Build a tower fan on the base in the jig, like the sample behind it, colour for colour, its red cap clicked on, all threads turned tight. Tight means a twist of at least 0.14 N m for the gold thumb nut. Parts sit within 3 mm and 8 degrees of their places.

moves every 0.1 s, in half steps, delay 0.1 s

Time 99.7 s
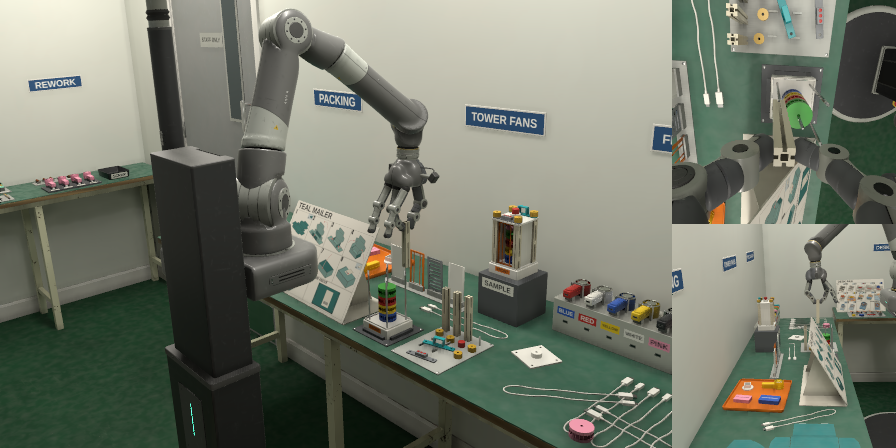C518 R540639683495600496423494437010t500482675i530594676m500515677r470595676e470513652

R494510498
R496510499
R498510499
R500510500
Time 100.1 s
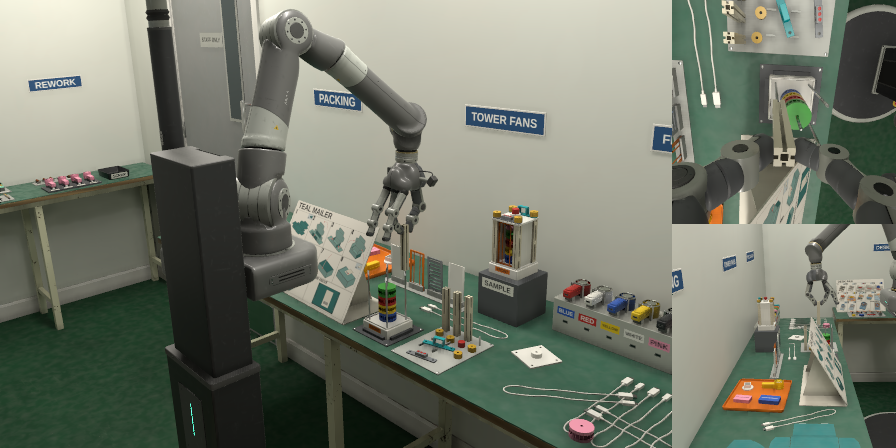C518 R539641682495600496423494437010t500482675i530594676m500515677r470595676e470514652

R500510500
R500510500
R500508500
hold
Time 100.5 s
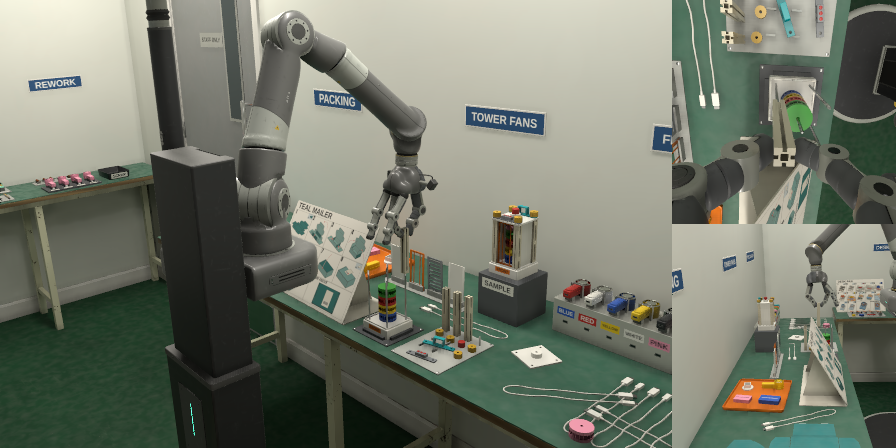C518 R539644682495600496423494437010t500482675i530594676m500515677r470595676e471514654

R500502500
hold
hold
R500512500
R501526498
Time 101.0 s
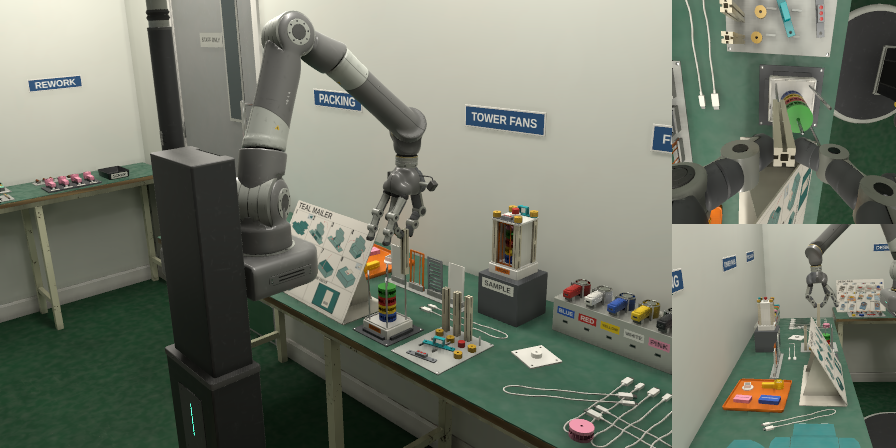C518 R540644682495600496423494437010t500482675i530594676m500515677r470595676e471514654

R500546500
R500562500
R500570500
R500570500
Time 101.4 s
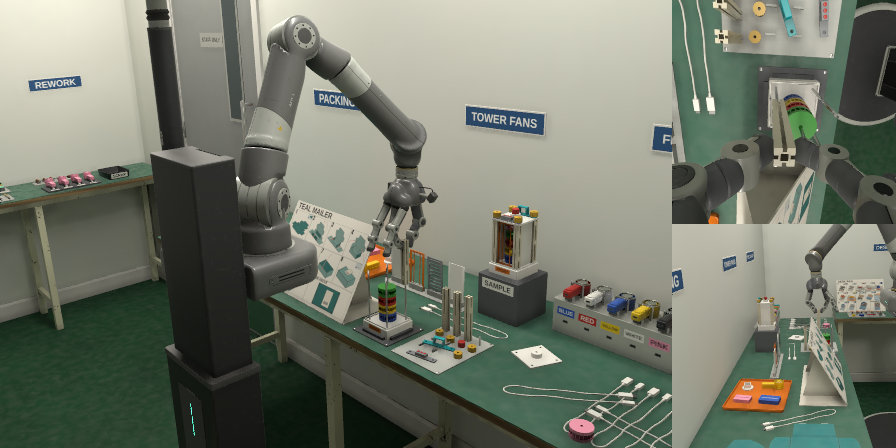C518 R539652682495600496423494436010t500482675i530594676m500515677r470595676e475518660

R501568498
R500568500
R501562498
R498552499
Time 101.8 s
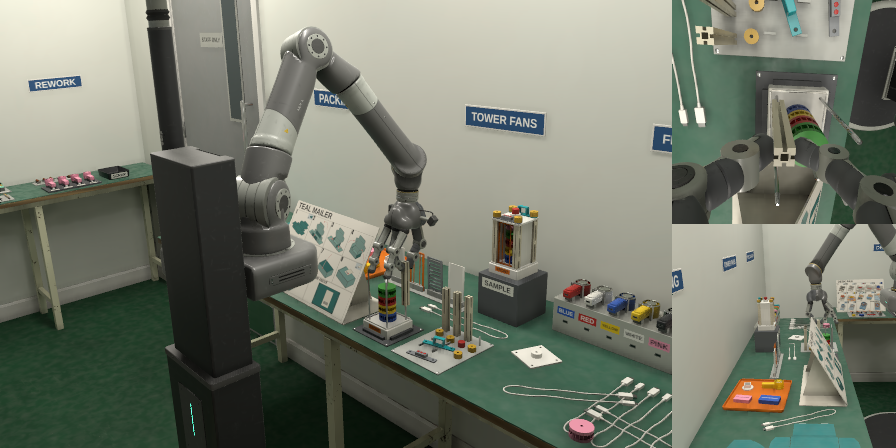C518 R540670682495600496423494437010t500482675i530594676m500515677r470595677e481525668

R498536499
R501522498
R500508500
hold
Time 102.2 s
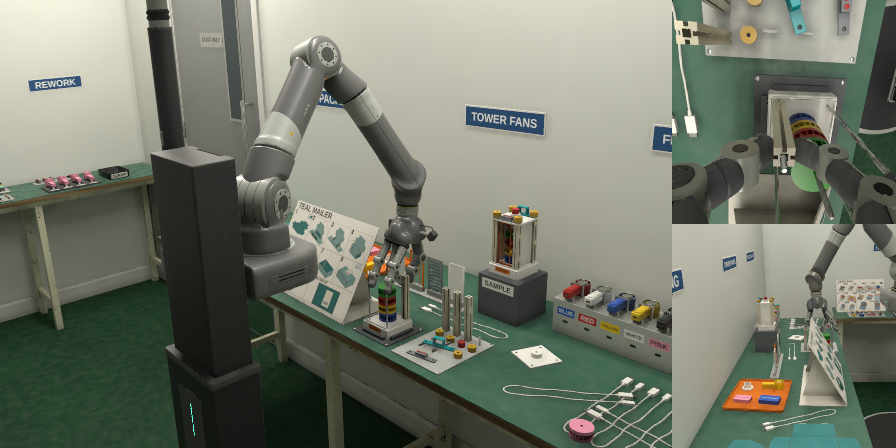C518 R540678682495600496423494437010t500482675i530594676m500515677r470595677e486530672

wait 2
Rt500508497m500488495
Rt500503499m500496499
Rt500499500m500501500
Rt500498500m500502500
Rt500497500m500503500
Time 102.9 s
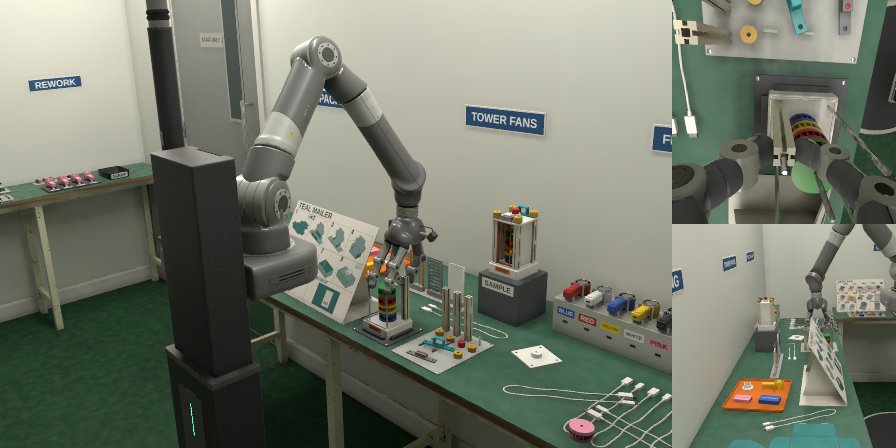C518 R540679682495600496423494437013t500480676i530594676m500517678r470595676e486530672

Rt500496500m500504500
Rt500495500i500514493m500505500r500514492
Ri500517491m500504500r500522487
Ri500521488m500503500r500523485
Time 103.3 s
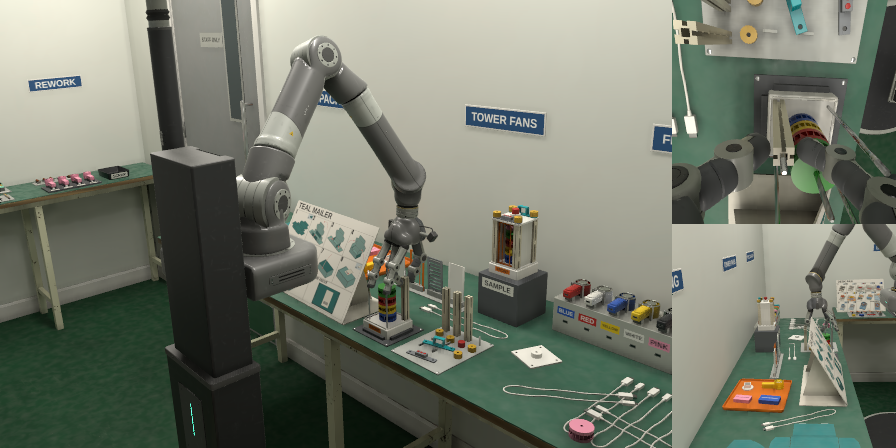C518 R540679682495600496423494437022t500476676i530601673m500521678r470602673e486530672

Ri500514490r500515489
Ri500512491r500509493
Ri500509493r500506495
hold
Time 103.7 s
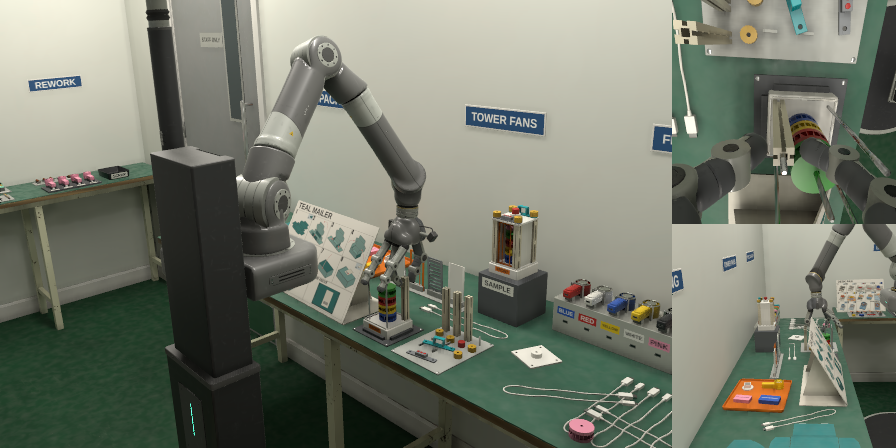C518 R540679682495600496423494437026t500474676i530620661m500523678r470622659e486530672

hold
R500480500t500498500m500502500
R503458499
R516448495t500499500
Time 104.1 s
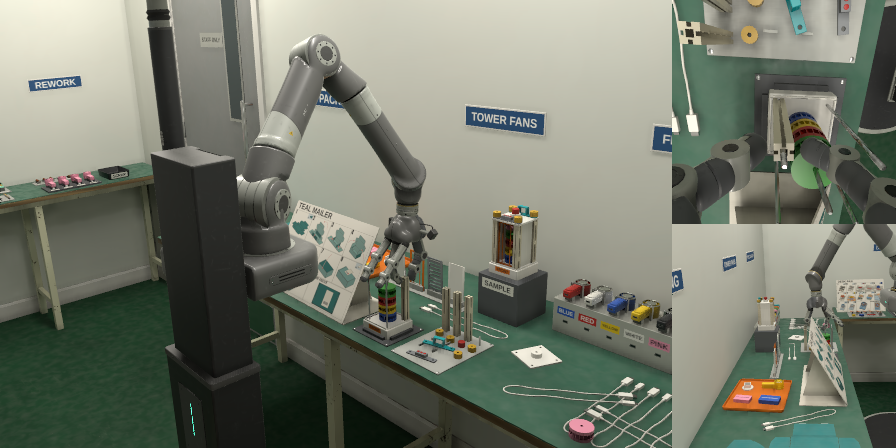C518 R540676683496600496423494437027t500474676i530625657m500524678r470624657e485529671

R536456493
R569488490500500500500e536510493
R592520485
R596536485
